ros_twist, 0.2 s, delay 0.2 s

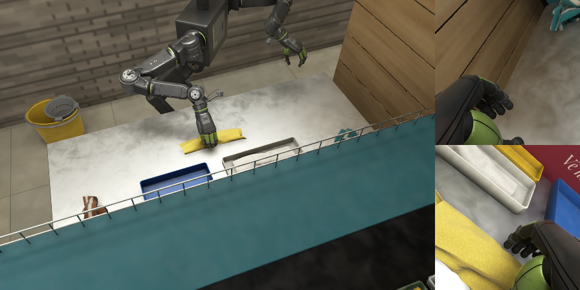R 251 -505 887, 1 4 -100, 67 -74 -2, 65, tips 15 7 125, 21 86 126, 4 87 126, -12 87 121, -28 89 109. L 497 0 1001, 17 0 -98, -98 5 -17, 41, tips 15 -19 124, 21 -75 125, 4 -75 125, -12 -75 121, -27 -77 110. Base. Camera 706 -1508 2164, -25 59 -77, 93 36 -2

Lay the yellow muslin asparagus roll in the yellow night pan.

right_twist: {linear: {x: 0.002, y: -0.001, z: -0.004}, angular: {x: 0.00, y: 0.00, z: 0.00}}
right_gripper: {position: 0.065}
right_thumb: {thumb_x: 0.000, thumb_y: 0.000, thumb_z: 0.000}
right_index: {index_x: 0.000, index_y: 0.000, index_z: 0.000}
right_middle: {middle_x: 0.000, middle_y: 0.000, middle_z: 0.000}
right_ring: {ring_x: 0.000, ring_y: 0.000, ring_z: 0.000}
right_little: {little_x: 0.000, little_y: 0.000, little_z: 0.000}
left_twist: {linear: {x: 0.000, y: 0.000, z: 0.000}, angular: {x: 0.00, y: 0.00, z: 0.00}}
left_gripper: {position: 0.041}
left_thumb: {thumb_x: 0.000, thumb_y: 0.000, thumb_z: 0.000}
left_index: {index_x: 0.000, index_y: 0.000, index_z: 0.000}
left_middle: {middle_x: 0.000, middle_y: 0.000, middle_z: 0.000}
left_ring: {ring_x: 0.000, ring_y: 0.000, ring_z: 0.000}
left_little: {little_x: 0.000, little_y: 0.000, little_z: 0.000}
cmd_vel: {linear: {x: 0.000, y: 0.000}, angular: {z: 0.00}}
